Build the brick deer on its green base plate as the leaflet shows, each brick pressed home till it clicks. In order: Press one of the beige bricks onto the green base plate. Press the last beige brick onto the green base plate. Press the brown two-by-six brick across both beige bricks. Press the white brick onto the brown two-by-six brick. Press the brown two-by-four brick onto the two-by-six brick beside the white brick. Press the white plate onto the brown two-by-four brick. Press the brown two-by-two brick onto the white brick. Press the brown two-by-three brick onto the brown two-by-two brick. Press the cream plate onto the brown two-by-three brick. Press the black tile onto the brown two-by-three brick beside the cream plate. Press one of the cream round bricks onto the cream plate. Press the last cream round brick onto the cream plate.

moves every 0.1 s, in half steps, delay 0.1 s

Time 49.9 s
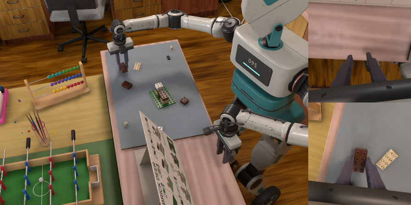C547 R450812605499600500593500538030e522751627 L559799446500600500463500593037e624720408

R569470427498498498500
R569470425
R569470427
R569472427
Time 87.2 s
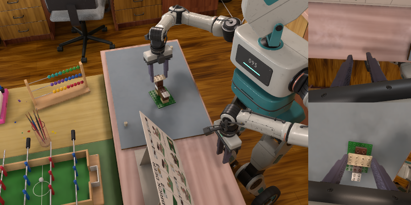C547 R497793561500600500592500540062e522746629 L560799446500600500463500593037e624720408

R500524500
R500524500
R500526500
R500520500
R500508500
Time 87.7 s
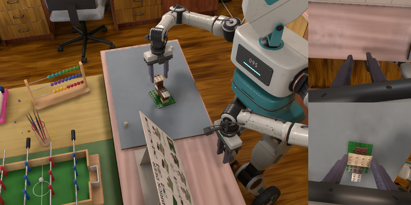C547 R497794561500600500592500540062e523747629 L560799446500600500463500593037e624720408

R500502500
hold
hold
R500500500500500500515
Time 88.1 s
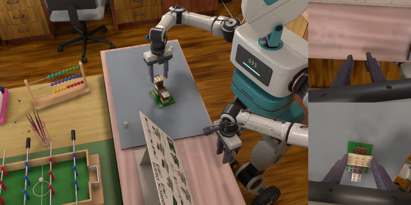C547 R497794561500600500592500540062e523747629 L560799446500600500463500593037e624720408

hold
hold
R500498498
R497484492500504500500
R493472482500510500500
